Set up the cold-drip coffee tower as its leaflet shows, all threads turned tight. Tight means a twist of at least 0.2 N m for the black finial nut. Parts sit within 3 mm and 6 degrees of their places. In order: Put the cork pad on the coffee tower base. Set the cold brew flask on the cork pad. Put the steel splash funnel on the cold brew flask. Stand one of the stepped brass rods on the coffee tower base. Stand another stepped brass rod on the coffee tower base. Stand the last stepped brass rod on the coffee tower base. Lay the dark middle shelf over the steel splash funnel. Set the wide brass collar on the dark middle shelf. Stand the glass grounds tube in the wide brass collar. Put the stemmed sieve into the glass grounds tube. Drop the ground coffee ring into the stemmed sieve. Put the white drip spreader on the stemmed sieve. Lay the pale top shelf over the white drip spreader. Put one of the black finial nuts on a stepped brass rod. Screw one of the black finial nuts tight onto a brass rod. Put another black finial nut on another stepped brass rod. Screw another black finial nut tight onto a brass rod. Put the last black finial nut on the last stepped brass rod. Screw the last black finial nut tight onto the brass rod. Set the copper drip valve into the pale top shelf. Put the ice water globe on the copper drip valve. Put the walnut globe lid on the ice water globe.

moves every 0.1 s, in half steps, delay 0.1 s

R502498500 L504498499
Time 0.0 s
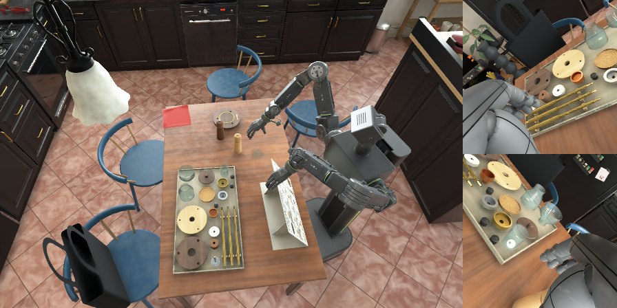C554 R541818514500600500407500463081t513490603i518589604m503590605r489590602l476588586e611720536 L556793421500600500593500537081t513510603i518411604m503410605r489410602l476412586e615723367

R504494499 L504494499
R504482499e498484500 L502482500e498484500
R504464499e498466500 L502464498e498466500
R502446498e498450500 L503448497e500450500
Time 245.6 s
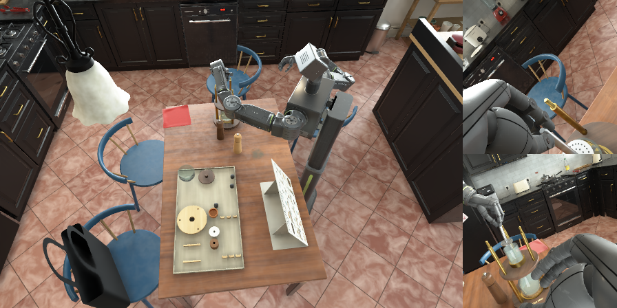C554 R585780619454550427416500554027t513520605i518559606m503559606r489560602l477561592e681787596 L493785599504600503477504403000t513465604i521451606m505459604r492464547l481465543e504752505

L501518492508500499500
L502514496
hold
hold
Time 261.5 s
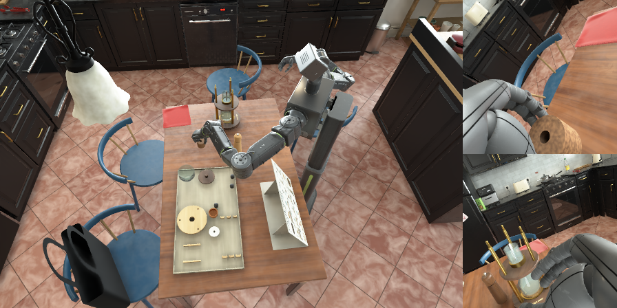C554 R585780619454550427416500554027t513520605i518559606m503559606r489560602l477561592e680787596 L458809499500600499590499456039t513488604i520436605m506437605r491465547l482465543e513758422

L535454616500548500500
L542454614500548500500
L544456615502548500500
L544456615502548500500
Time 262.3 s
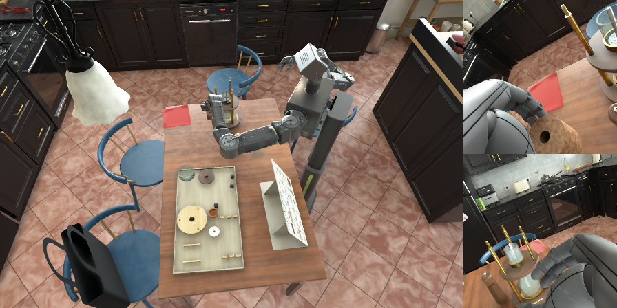C554 R585780619454550427416500554027t513520605i518559606m503559606r489560602l477561592e681787596 L471794540500600499550499414039t513488604i520436605m506437605r491465547l482465543e499755447

L546456615502548500500
L546454615502548500500
L544456615502546500500
L544456615500546500500
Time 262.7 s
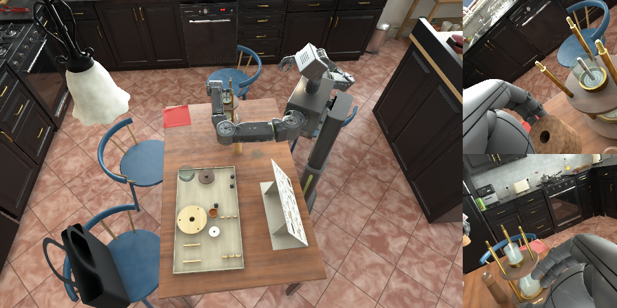C554 R585780619454550427416500554027t513520605i518559606m503559606r489560602l477561592e680787596 L479786561500600499523499403039t513488604i520436605m506437605r491465547l482465543e496752465

L544456615502546500500
L546456615502548500500
L544458613502548500500e536478632
Re500500502 L540470604502548502500e544478631
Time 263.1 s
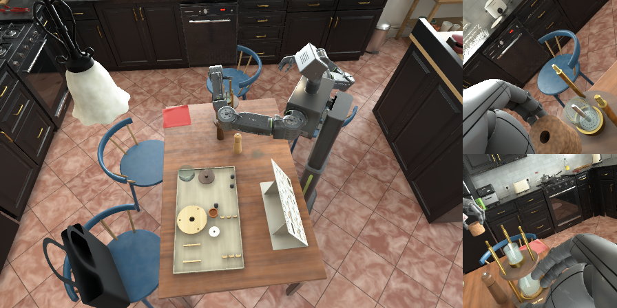C554 R585780619454550427416500554027t513520605i518559606m503559606r489560602l477561592e680787596 L487779581501600499495499400039t513488604i520436605m506437605r491465547l482465543e498750487

L536490590502546502500e551482619
L524524561502538500500e542498586
L513558531502530500500e527516553
L505570509
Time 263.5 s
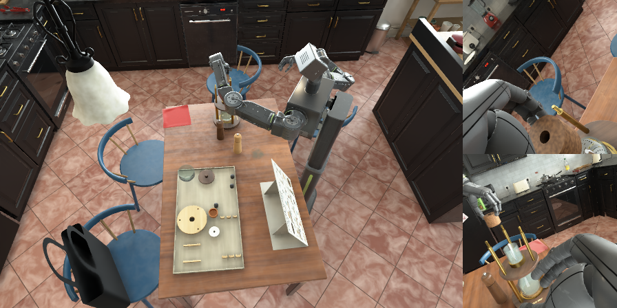C554 R585781619454550427416500554027t513520605i518559606m503559606r489560602l477561592e680788596 L493776598500600499467499406039t513488604i520436605m506437605r491465547l482465543e506747508

L502568498502508502500
L500558496
L500548496
L502532498
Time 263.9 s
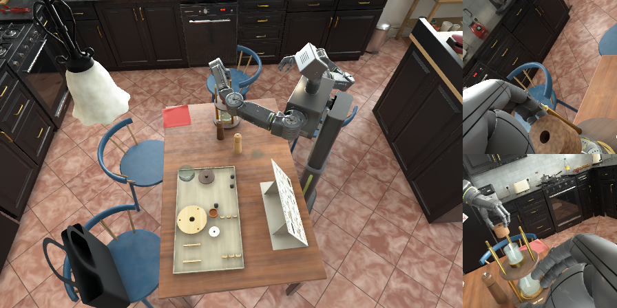C554 R585780619454550427416500554027t513520605i518559606m503559606r489560602l477561592e681787596 L494788599500600500460500408039t513488604i520436605m506437605r491465547l482465543e507752510

hold
hold
hold
hold
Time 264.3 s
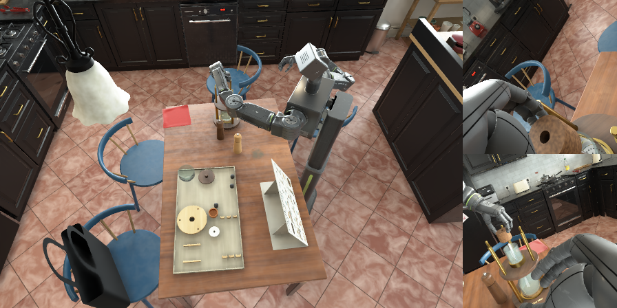C554 R585780619454550427416500554027t513520605i518559606m503559606r489560602l477561592e681787596 L494793600500600500460500408039t513488604i520436605m506437605r491465547l482465543e507754510

hold
L500498496
L501496492
hold
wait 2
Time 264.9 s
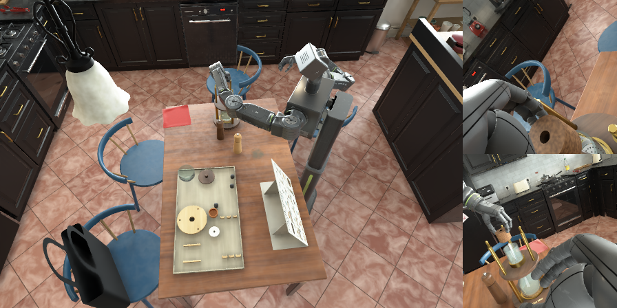C554 R585780619454550427416500554027t513520605i518559606m503559606r489560602l477561592e681787596 L494792599500600500460500408039t513488604i520436605m506437605r491465547l482465543e506754509

hold
L502506498500500498500
L500514498
L500520498500500498500
L500520498500500498500
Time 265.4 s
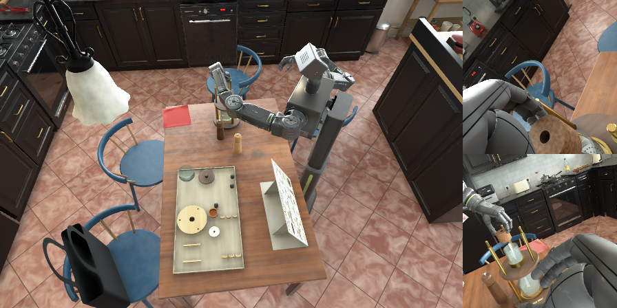C554 R585780619454550427416500554027t513520605i518559606m503559606r489560602l477561592e681787596 L494794599501600500460500408039t513488604i520436605m506437605r491465547l482465543e507755509

L500518498
L502516498
L502516498
L502518498
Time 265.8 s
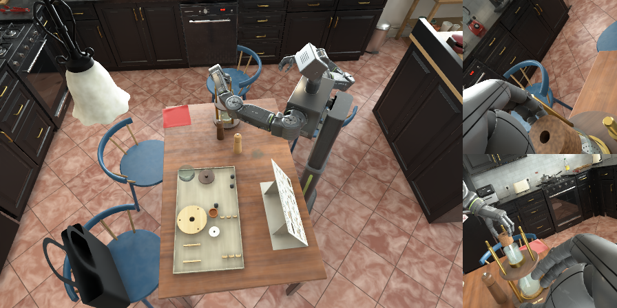C554 R585780619454550427416500554027t513520605i518559606m503559606r489560602l477561592e681787596 L493797599502600500460500408039t513488604i520436605m506437605r491465547l482465543e507757510

L500518496
L500518496
L500516496
L500516496
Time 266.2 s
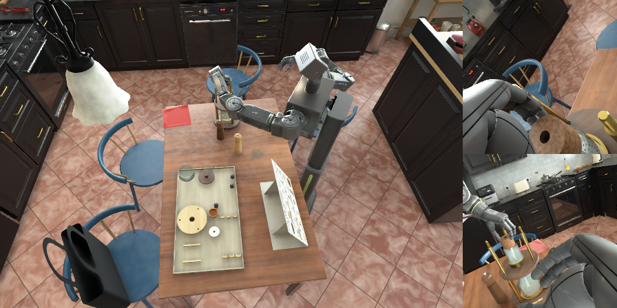C554 R585780619454550427416500554027t513520605i518559606m503559606r489560602l477561592e681787596 L493800600502600500460500408039t513488604i520436605m506437605r491465547l482465543e507759510

L502522498
L502530498
L502530498
L500526496
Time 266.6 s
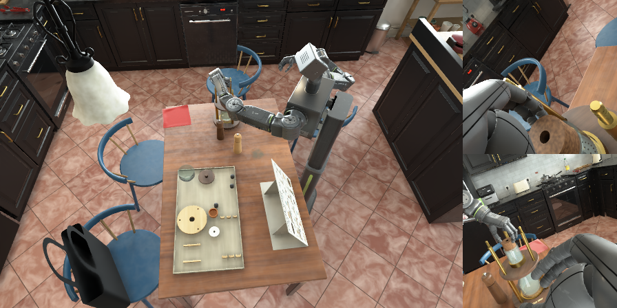C554 R585780619454550427416500554027t513520605i518559606m503559606r489560602l477561592e681787596 L493805600501600500460500408039t513488604i520436605m506437605r491465547l482465543e508761510

L500514496
hold
hold
hold
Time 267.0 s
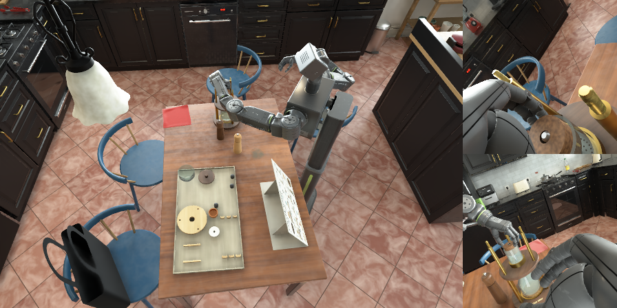C554 R585780619454550427416500554027t513520605i518559606m503559606r489560602l477561592e681787596 L493808600501600500460500408039t513488604i520436605m506437605r491465547l482465543e508763511

Lt500488499i499507499m500506499r500499500
Lt500490499i499506499m500505499
Lt500492499i499505499m500504499
Lt500493499i499504499m500503499r500500501l500500501
Lt500494500i499503500m500503500
Li500502500m500502500r500501502l500500502
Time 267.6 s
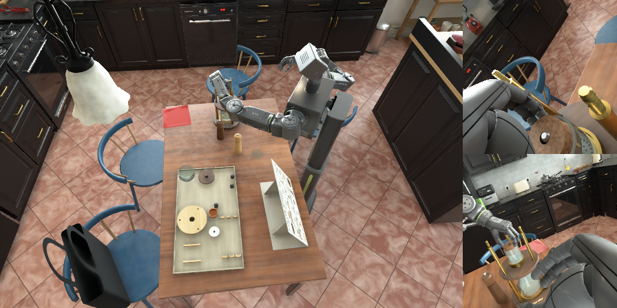C554 R585780619454550427416500554027t513520605i518559606m503559606r489560602l477561592e681787596 L493808600501600500460500408041t512490604i520436605m506437605r491464548l482465543e508763511

Lt500494500r500501502l501501502
Lt500496500i500502500l500500501
Lt500499500i500501500m500501500r500500499
L502500498t500501500i499500500m500499500l500500499
Lt500501500i500499500l500500499
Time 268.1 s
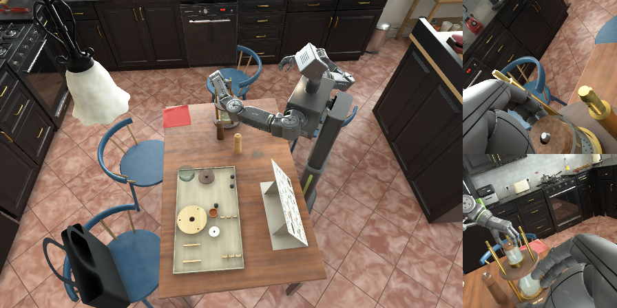C554 R585780619454550427416500554027t513520605i518559606m503559606r489560602l477561592e681787596 L493808600501600500460500408042t512491605i520436605m506437606r492465549l481466545e508763511

Lt500502500i500497500m500497500r500499499
Lt500502500i500497500m500496500
Lt500505500i500493500m500491500r500500501l500500501
Lt500504500i500494500m500488500r500501504l501501503
